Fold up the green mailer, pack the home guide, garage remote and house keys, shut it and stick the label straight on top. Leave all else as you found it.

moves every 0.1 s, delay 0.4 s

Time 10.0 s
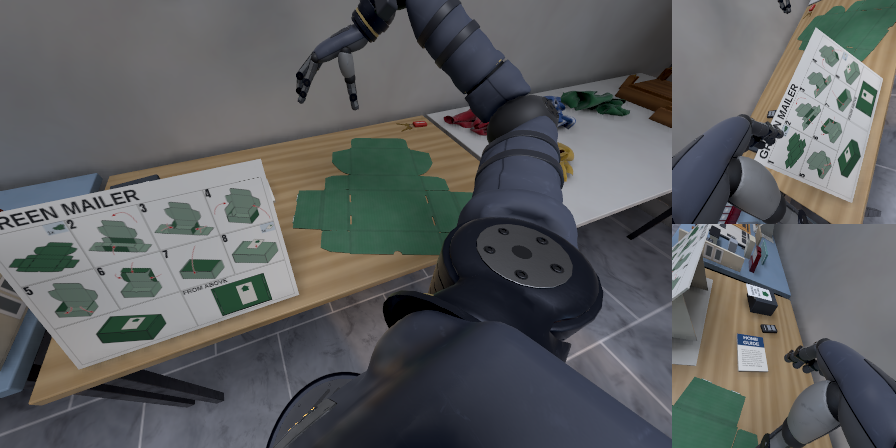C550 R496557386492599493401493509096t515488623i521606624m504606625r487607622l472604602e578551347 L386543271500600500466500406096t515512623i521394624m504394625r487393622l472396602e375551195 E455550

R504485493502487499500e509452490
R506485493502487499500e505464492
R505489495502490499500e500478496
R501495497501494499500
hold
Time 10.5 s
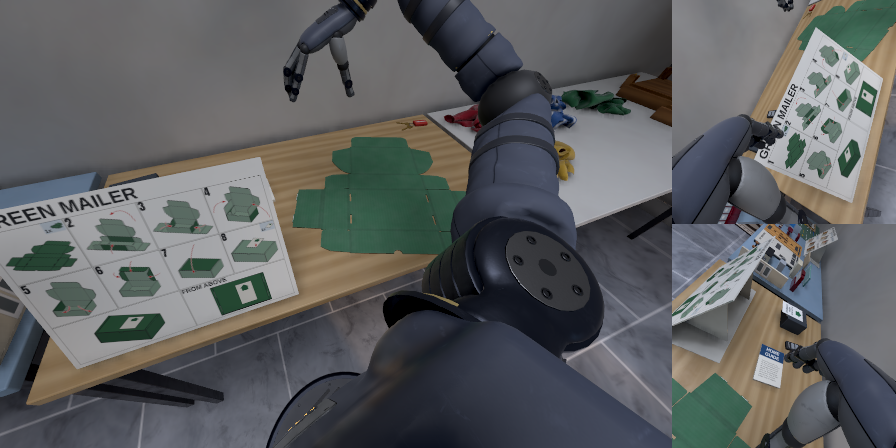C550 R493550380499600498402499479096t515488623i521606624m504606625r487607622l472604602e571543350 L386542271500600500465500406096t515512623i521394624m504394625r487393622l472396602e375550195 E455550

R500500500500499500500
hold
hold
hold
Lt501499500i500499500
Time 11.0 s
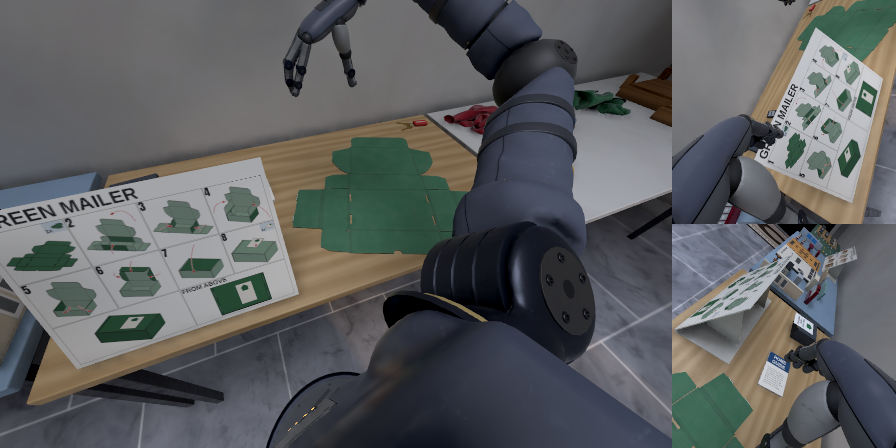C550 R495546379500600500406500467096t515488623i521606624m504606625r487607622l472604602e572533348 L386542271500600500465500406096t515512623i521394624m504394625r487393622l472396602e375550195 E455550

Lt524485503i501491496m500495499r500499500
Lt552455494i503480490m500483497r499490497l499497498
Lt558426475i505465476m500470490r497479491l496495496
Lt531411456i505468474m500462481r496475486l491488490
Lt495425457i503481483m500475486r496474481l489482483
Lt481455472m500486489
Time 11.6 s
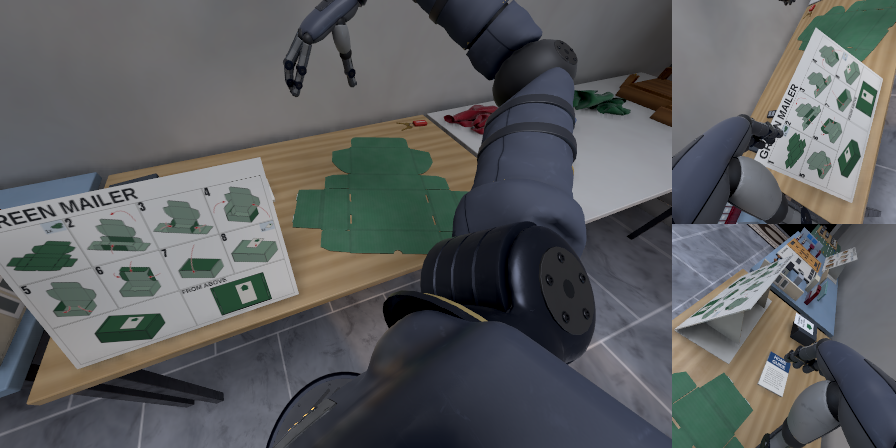C550 R495546379500600500406500466096t515488623i521606624m504606625r487607622l472604602e572533348 L386542271500600500465500406096t528505625i521391623m504391625r487392621l472396602e375550195 E455550

Lt483479487i500497496m501493493r499490490l496491490
Lt491492495i500499498r499495495l498497496
Rt502501500i500501500 Lt494496498l499498497
Rt524515503i501509496m500505499r500501500 Lt496498500i500500499m500499499r500499499
Rt552545494i502520490m500517497r499510496l499503498 Li500499499
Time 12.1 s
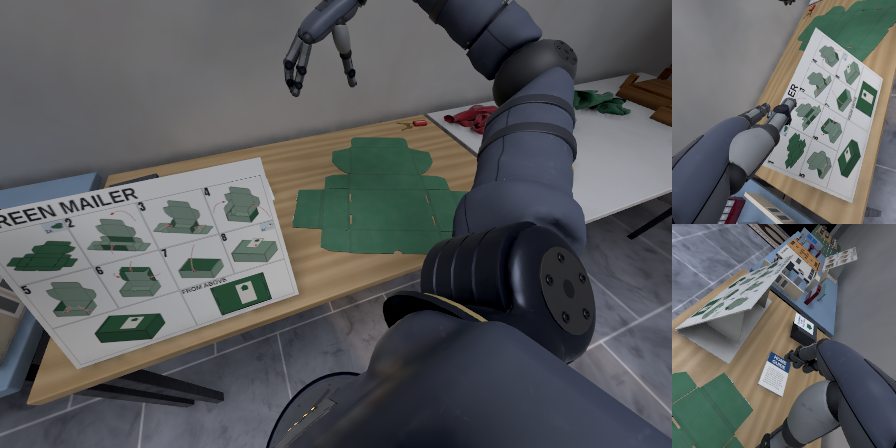C550 R495546379500600500406500466096t515488623i521606624m504606625r487607622l472604602e572533348 L386542271500600500465500406032t563402577i526358599m504351607r483358601l461380589e375550195 E455550

Rt558574475i505535476m500530490r497521491l496505496 Li500499499
Rt531590456i505532474m500538481r496525486l491512490 Lt501501500
Rt495575457i504519483m500529481r496526482l489518483 Li500498498
Rt480545473m501515488 Lt499500500i501498497
Rt483519490i501503496m501506493r499511490l496509490 Lt499500500i500499498
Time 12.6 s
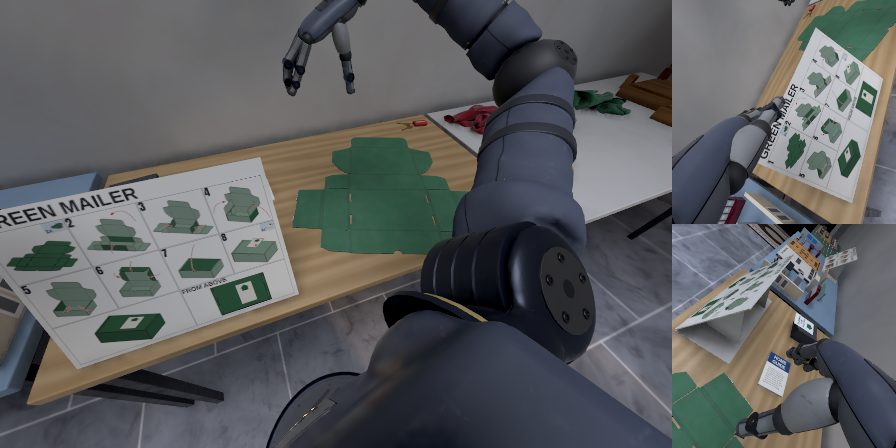C550 R495546379500600500406500466090t553512623i522617619m504617624r487612620l472605602e572533348 L386542271500600500465500406028t556396574i526360601m505346602r482355598l461379588e375550195 E455550

Rt491507497i500501498l498503496
Rt493503500m500502498l499502497 Li500499499
Rt495503499i500501499r500501499 Li500499499 B498500504
Rt497502499i500501499 B494500511
R500499499t499501499 Li500499498 B490500519
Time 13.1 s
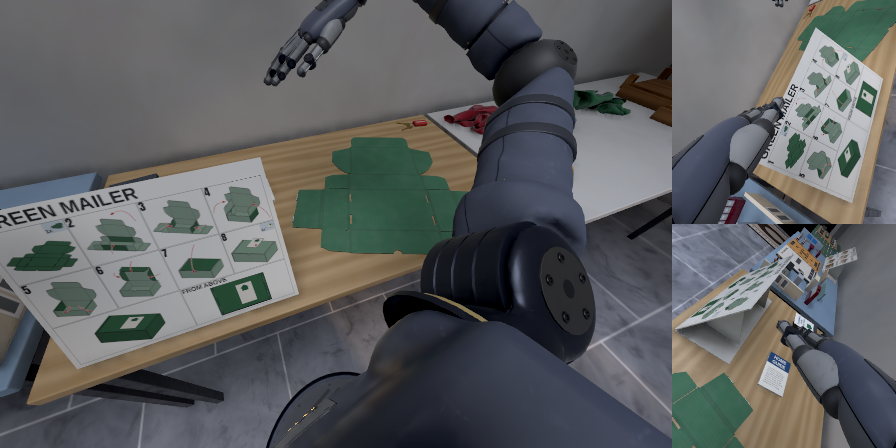C550 R495546379500600500406500466031t561601576i527642599m505652603r483643599l461621588e572533348 L386542271500600500465500406028t555396574i526360601m505346602r482355598l461379588e375550195 E455550

Rt501500499i500501498 Li501498497 B487500525
R499499498 L500500498 B484500531
Rt500500499 L500500499 B480499538
Rt499500500i500501499 L500500499i500499499 B476499545
R500499499i500501499 B473499550
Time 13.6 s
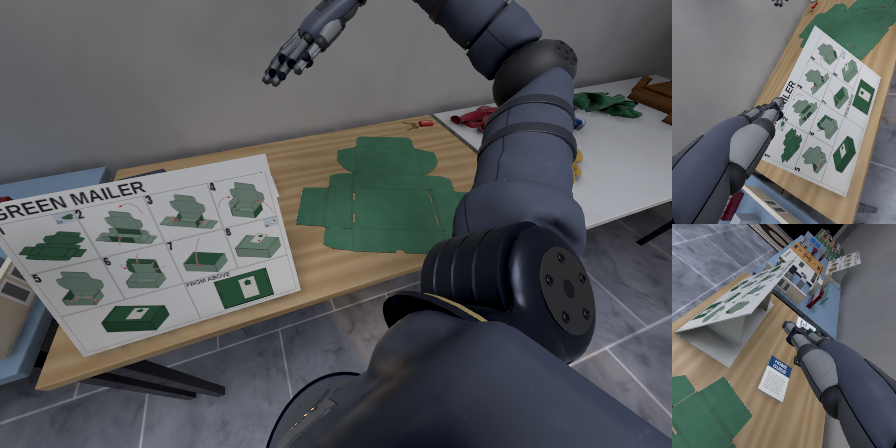C550 R495546379500600500406500466029t556604575i527642599m505654602r483645598l461621588e573533348 L386542271500600500465500406029t555396574i526359600m505346602r482355598l461379588e375550197 E455550

B471499554
Ri500502498 B468498560
R500500500i500503496 L500500500 B466498566
B463498569
Ri500501499 L500499498 B461497572
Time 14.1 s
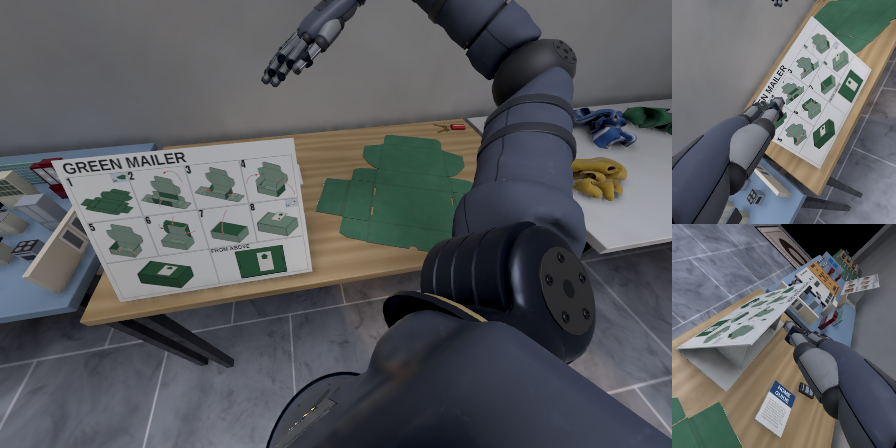C550 R494546379500600500406500466028t555604574i527641600m505654602r483645598l461621588e573533348 L386542271500600500465500406030t555396574i527356597m505346602r482355598l461379588e374550199 E455550

Ri500502498 B459497577
R500500499i500501499 B458497579
Ri500501498 B456497580
Ri500501498 B455496583
Ri500501499 B455496586
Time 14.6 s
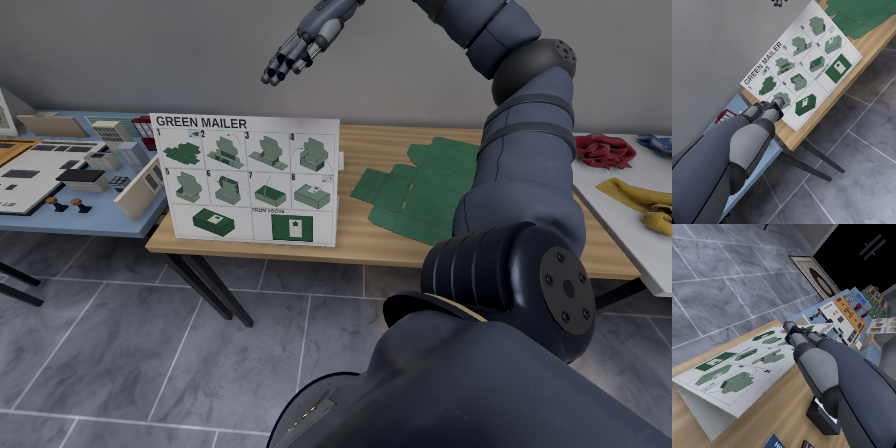C550 R494546379500600500406500466029t555604574i526642599m505654602r483645598l461621588e574533348 L386542271500600500465500406030t555396574i527356597m505346602r482355598l461379588e373550200 E455550

Ri500500499 B454496585
B454496584
Ri500501498 B454496585
B455496584
B455496582
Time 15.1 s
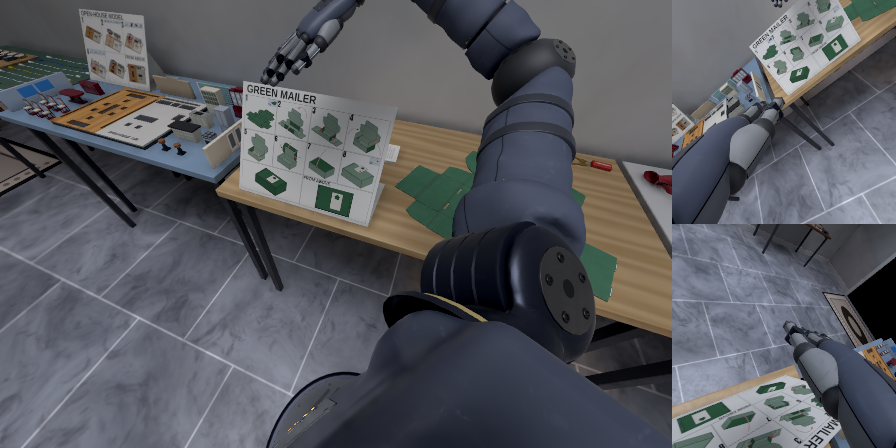C550 R494546379500600500406500466029t555604574i526642599m505654602r483645598l461621588e574533348 L386542271500600500466500406030t555396574i527356597m505346602r482355598l461379588e373550201 E455550

B456496580
L501500500 B458496578
B460496575
Ll499498497 B461496571
B463497567
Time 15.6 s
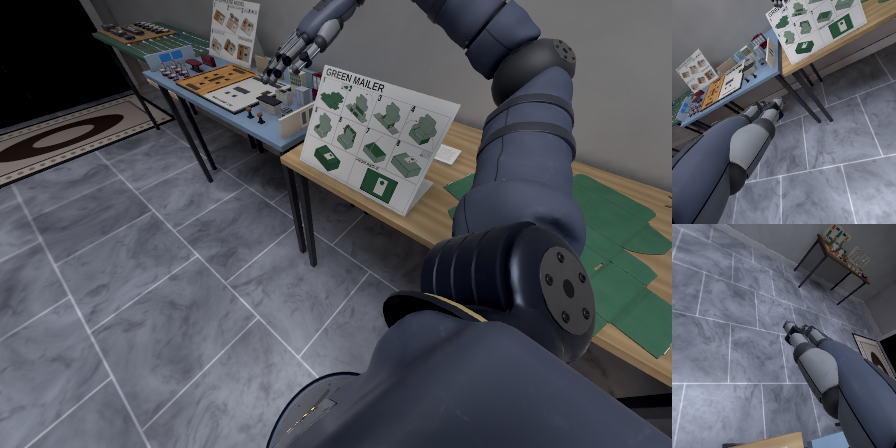C550 R494546379500600500406500466029t555604574i526643597m505654602r483645598l461621588e574533348 L386542271500600500465500406030t555396574i527356597m505346602r482355598l461379587e373550201 E455550

L501500501 B466497562
R502500501 B468497558
B471497553
L500500501 B474498546
B477498539
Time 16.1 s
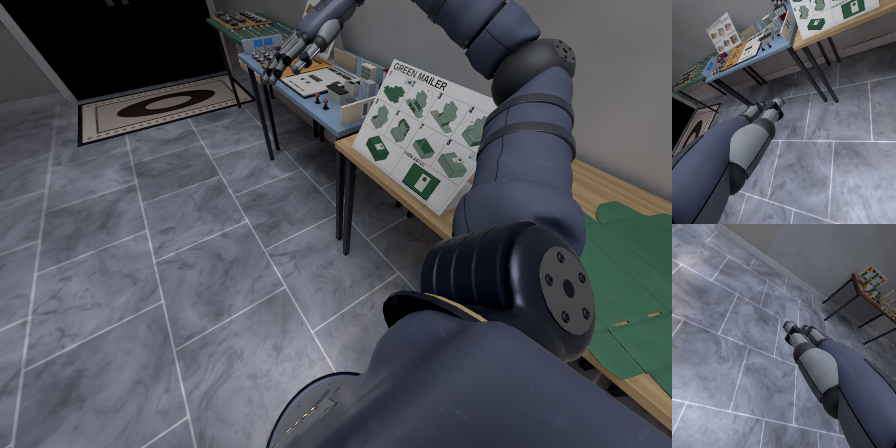C550 R494546379500600500406500466029t555604574i526643597m505654602r483645598l461621588e573533349 L386542271500600500465500406030t555396574i527356597m505346602r482355598l460379587e374550199 E455550

B480498533
B484499528
R501500501 L500500501 B487499521
Rl499502497 B491499516
R501501501 L500500502 B495499511
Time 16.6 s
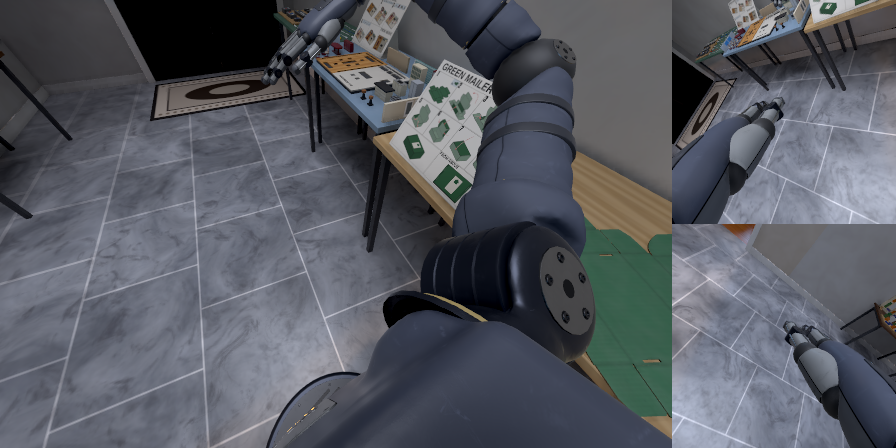C550 R494546379500600500406500466029t555604574i526643597m505654602r483645598l461621587e573533349 L386542271500600500465500406030t555396574i527356597m505346602r482355598l460379588e374550198 E455550

hold
B500499501
B500499495
B500499489
B500499482
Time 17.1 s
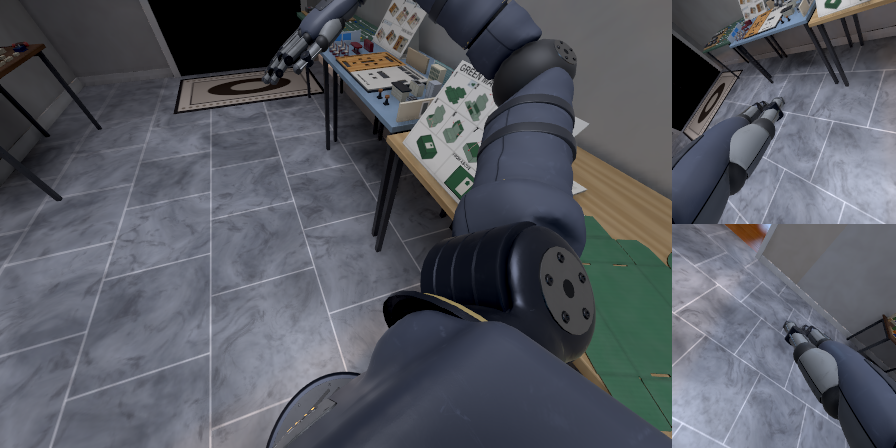C550 R495546379500600500406500466029t555604574i526643597m505654602r483645598l460621587e572533349 L386542271500600500465500406030t555396574i527356597m505346602r482355598l460379587e375550195 E455550

B500499476
R501500501 L501500501 B500499470
B500499464
B500499459
B499499455
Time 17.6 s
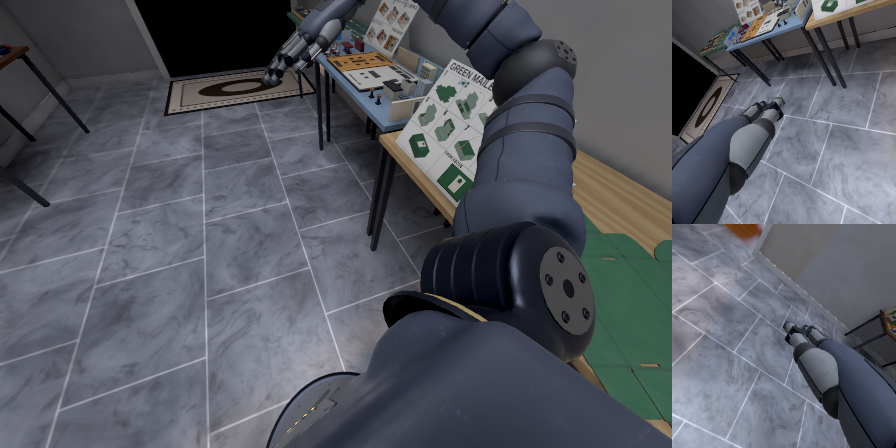C550 R495546379500600500406500466029t555604574i526643597m505654602r483645598l460621588e571533349 L386542271500600500465500406030t555396574i527356597m505346602r482355598l460379587e376550194 E455550

R501500500 L500500501 B499499450
B499499445
L501500501500501500500 B500499440
R501500500 Ll500498497 B500499437
B499499434
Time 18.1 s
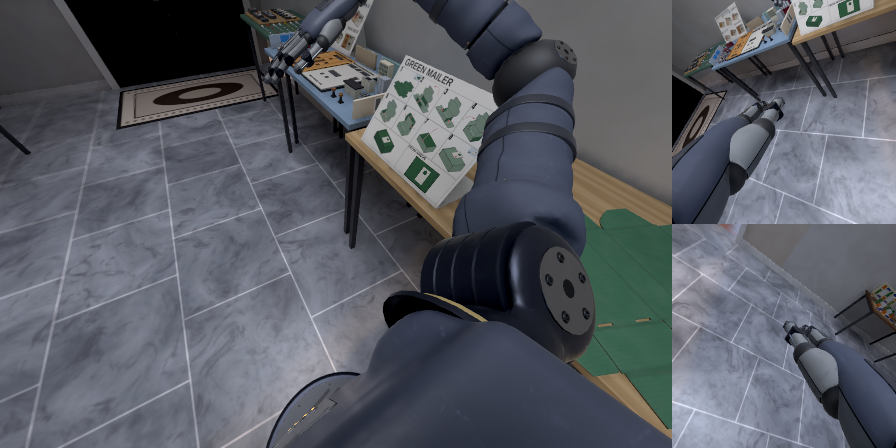C550 R495546379500600500406500466029t555604574i526643597m505654602r483645598l460621587e570533349 L386542271500600500465500406030t555396574i527356597m505346602r482355598l460379587e376550193 E455550

B499499430
B499499426
R501500500 B499499423
B499499421
B499498418
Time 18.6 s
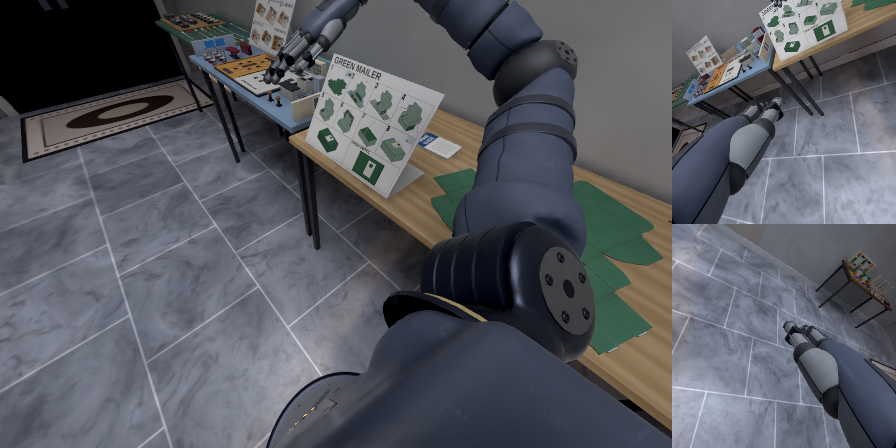C550 R495546379500600500406500466029t555604574i526643597m505654602r483645598l460621587e569534350 L386542272500600500465500406030t555396574i527356597m505346602r482355598l460379587e376550192 E455550

B499498416
B499498415
Rl500502497 B499498413
B499498412
B499498412
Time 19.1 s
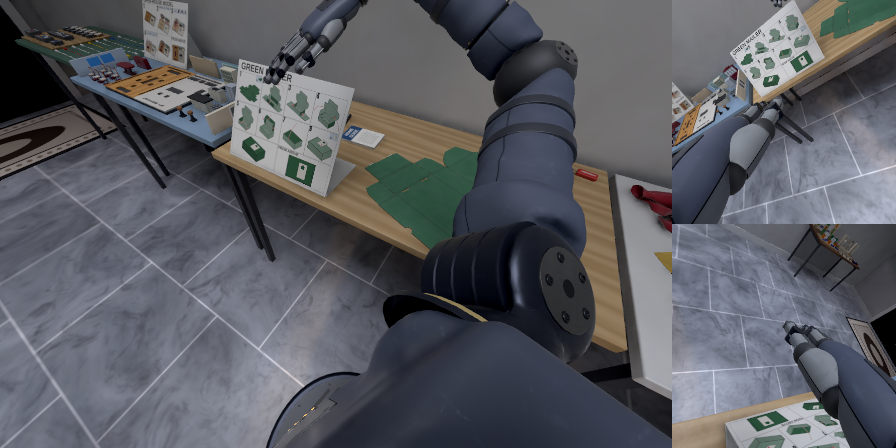C550 R495546379500600500406500466029t555604574i526643597m505654602r483645598l460621587e568534350 L386542272500600500465500406030t555396574i527356597m505346602r482355598l460379587e376550191 E455550

B499498412
B499498412
B499498412
B499498413
B499498415
